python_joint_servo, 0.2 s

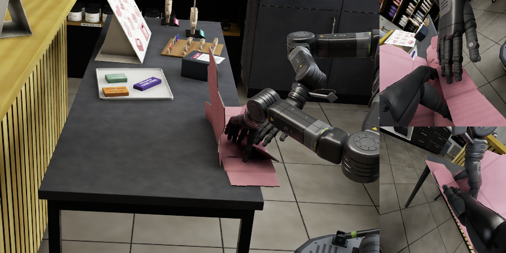R joints 90 -3 -93 106 47 -64 56, 336 215 806, 3 6 -100, 49 87 7, 32, tips 55 104 75, 27 144 97, 7 157 97, -16 149 93, -40 123 85. L joints 27 76 -17 115 96 -60 -42, 434 320 814, 16 4 -99, -44 90 -3, 96, tips 13 13 123, 19 -101 125, 4 -106 125, -12 -107 121, -28 -103 103. Torso joints 180. Base. Camera 121 1847 1614, 27 -86 -43, -94 -33 7
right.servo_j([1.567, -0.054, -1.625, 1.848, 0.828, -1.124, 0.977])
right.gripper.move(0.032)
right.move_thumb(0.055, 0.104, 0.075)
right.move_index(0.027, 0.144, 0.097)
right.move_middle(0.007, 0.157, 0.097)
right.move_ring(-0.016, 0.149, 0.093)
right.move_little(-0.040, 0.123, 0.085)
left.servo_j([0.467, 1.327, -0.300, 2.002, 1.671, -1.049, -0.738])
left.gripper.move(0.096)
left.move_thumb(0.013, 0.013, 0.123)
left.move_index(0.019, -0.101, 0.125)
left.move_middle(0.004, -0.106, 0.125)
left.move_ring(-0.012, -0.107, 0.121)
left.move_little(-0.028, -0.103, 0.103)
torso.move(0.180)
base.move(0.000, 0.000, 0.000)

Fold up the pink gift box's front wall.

right.servo_j([1.569, -0.084, -1.634, 1.763, 0.914, -1.140, 0.930])
right.gripper.move(0.030)
right.move_middle(0.003, 0.153, 0.102)
right.move_ring(-0.022, 0.148, 0.092)
right.move_little(-0.041, 0.124, 0.084)
left.servo_j([0.462, 1.305, -0.329, 1.986, 1.641, -1.058, -0.743])
left.gripper.move(0.087)
left.move_thumb(0.021, 0.004, 0.126)
left.move_index(0.022, -0.091, 0.127)
left.move_middle(0.004, -0.106, 0.126)
left.move_little(-0.028, -0.105, 0.101)
torso.move(0.179)
